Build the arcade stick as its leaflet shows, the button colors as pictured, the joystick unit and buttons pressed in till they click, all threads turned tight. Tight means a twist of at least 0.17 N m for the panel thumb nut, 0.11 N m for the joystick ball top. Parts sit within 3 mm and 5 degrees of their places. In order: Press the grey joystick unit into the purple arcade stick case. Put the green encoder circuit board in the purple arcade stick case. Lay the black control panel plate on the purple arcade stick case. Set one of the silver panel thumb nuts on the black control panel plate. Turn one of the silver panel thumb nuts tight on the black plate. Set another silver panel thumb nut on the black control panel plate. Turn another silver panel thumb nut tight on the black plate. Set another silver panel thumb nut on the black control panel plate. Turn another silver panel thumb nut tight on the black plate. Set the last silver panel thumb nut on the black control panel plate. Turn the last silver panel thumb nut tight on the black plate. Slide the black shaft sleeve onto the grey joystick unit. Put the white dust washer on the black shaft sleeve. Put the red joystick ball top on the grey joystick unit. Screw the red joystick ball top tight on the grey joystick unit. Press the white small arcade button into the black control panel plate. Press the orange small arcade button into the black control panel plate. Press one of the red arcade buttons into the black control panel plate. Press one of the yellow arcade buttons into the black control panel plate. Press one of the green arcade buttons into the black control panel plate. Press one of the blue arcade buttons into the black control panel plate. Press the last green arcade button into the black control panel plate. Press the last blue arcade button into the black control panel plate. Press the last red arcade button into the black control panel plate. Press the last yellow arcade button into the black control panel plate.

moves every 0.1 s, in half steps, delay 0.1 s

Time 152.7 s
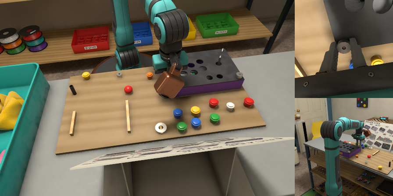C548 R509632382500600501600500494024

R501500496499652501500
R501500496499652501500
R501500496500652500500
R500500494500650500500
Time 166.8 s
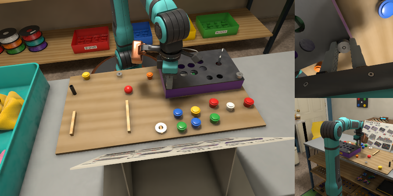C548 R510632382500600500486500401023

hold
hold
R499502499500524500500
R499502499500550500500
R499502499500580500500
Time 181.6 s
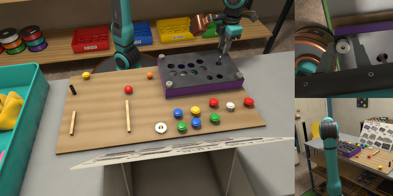C548 R571632431500600500541500409033

R500502497500350500500
R499502499500348500500
R499502499500348500500
R499502499500350500500
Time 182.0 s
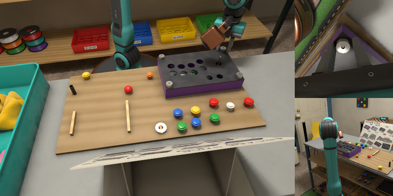C548 R571632431500600500591500459033

R500500497500350500500
R500500497500350500500
R500500497501350499500
R499502499501350499500
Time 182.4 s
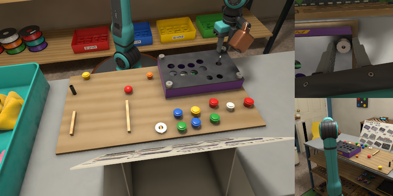C548 R571632431499600500588501548033

R499502499501350499500
R497502497501350499500
R498502496501350499500
R498502496501350499500
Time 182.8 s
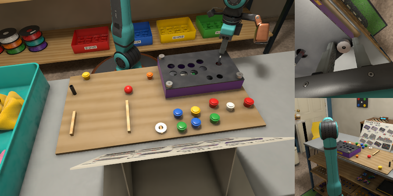C548 R571632431500600500534500594033

R500500497500350500500
R500500497500350500500
R500500497500350500500
R500502497503350500500
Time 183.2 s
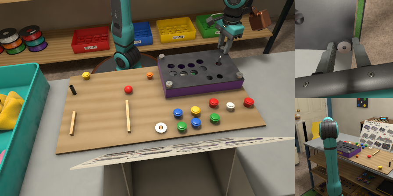C548 R571632431500600499445501584033

R499502499503350500500
R499502499501350501500
R500502497500350500500
R500500497500350500500
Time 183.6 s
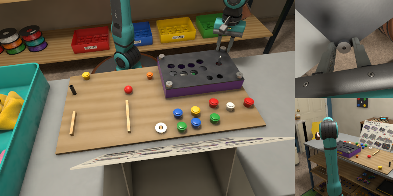C548 R571632431500600500404500527033

R500500497501352501500
R498500496501372501500
R498502496501400501500
R500502497500436500500
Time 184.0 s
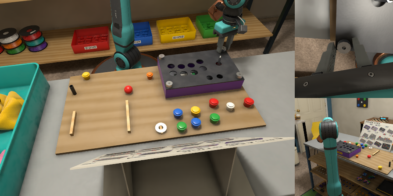C548 R571632431500600500412500452033

hold
hold
hold
hold
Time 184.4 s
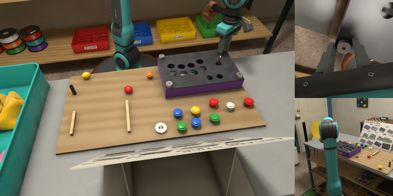C548 R571632431500600500424500435033

hold
R497502497500522500480
R497502497500548500500
R497502497500586500500
R499502499500616500500
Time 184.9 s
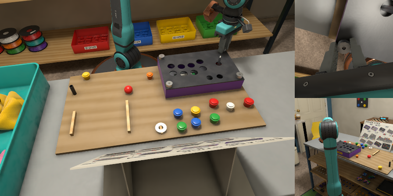C548 R571632431500600499415500447024

R499500499500638500500
R500500497500646500500
R500500497501650499500
R500500497501650499500
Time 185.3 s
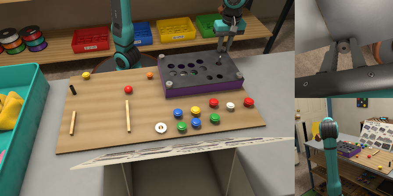C548 R571632431500600499401500517024

R500500497501650499500
R500500497500650500500
R500500497500650500500
R500500497500650500500
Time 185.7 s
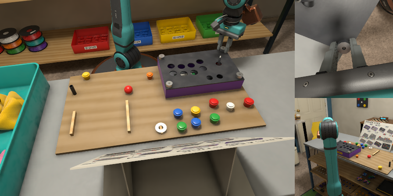C548 R571632431500600500445500584024

R501500496499650499500
R501500496499650499500
R501500496499652499500
R501500496497652500500
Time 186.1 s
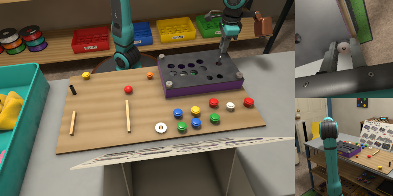C548 R571632431500600501524499597024

R501500496499650501500
R501500496499650501500
R501500496499650501500
R500500494499650501500
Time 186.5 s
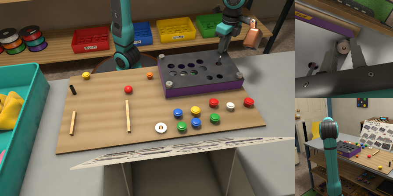C548 R571632431500600501588500548024

R500500494499650501500
R500500494499650501500
R500500494499650501500
R500500494499650501500
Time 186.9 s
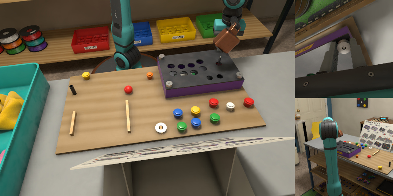C548 R571632431501600500595500468024

R500500494499650501500
R500500494500652500500
R498500496500652500500
R498500496500646500500
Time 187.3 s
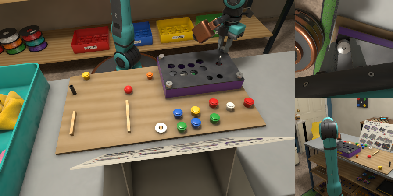C548 R571632431500600500550500414024

R498500496500626500500
R498500496500596500500
R498500496500542500500
R498500496500486500510
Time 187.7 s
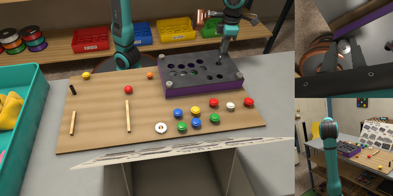C548 R571632431500600500477500403024

R498500496500430500509
R498500496500388500500
R500500497500364500500
R499502499500354500500
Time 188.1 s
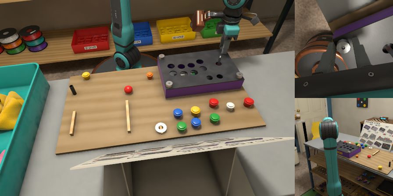C548 R571632431500600500512500401033

R499502499500352500500
R499502499500350500500
R500500497500350500500
R500500497500350500500
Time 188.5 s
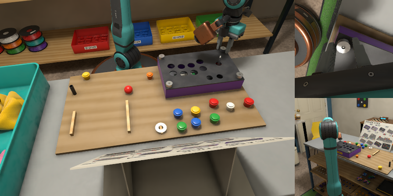C548 R571632431500600500581500441033

R500502497500350500500
R497502497500350500500
R497502497499350499500
R497502497501350499500
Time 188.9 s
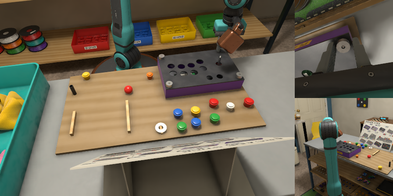C548 R571632431499600500600501509033

R500500497501350499500
R500500497501350499500
R500500497501350499500
R499502499501350499500
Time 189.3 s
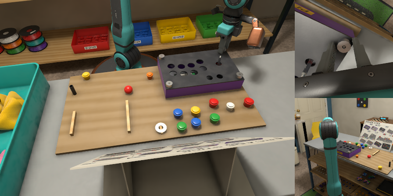C548 R571632431500600500553500585033

R500502497501350499500
R500502497501348499500
R498502496501348499500
R498502496500350500500
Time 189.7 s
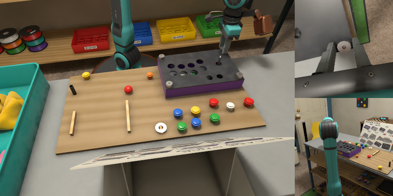C548 R571632431500600500473500596033

R497500497500350500500
R500500497500350500500
R500500497501350501500
R500502497501350501500
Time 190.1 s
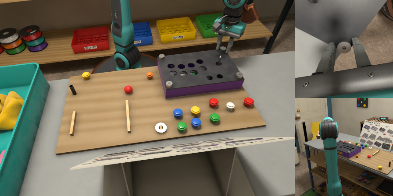C548 R571632431500600499411500546033

R500502497501350501500
R499502499501354501500
R499500499501374501500
R500500497501400501500
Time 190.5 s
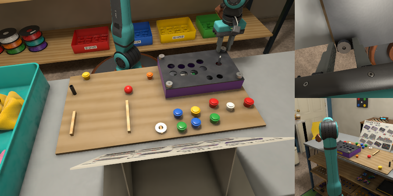C548 R571632431500600500406500467033

R500502497500436500500
R500502497
hold
hold
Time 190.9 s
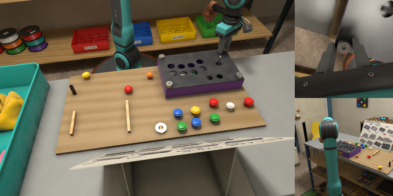C548 R571632431500600500423500436033

hold
hold
R500502497500522500481
R500502497500548500500
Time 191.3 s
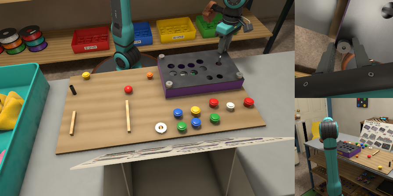C548 R571632431500600499422500437024

R498502496500586500500
R497502497500616500500
R499502499500636500500
R500502497500646500500
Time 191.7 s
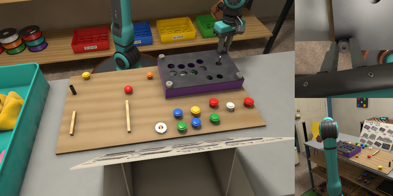C548 R571632431500600500401500487022

R500502497500648500500
R500502497500650500500
R500500497500650500500
R500500497500650500500
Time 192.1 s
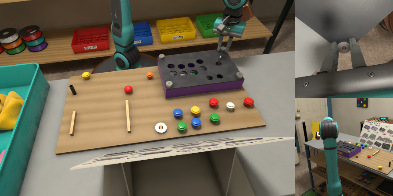C548 R571632431499600500422499563022

R500500497499650499500
R500500497499650499500
R501500496499650499500
R501500496499650499500
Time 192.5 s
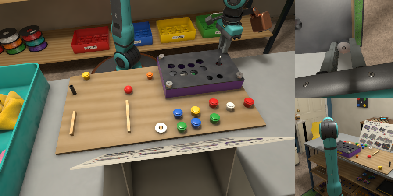C548 R571632431500600501493499600022

R501500496499650499500
R501500496499652501500
R501500496499652501500
R501500496499650501500
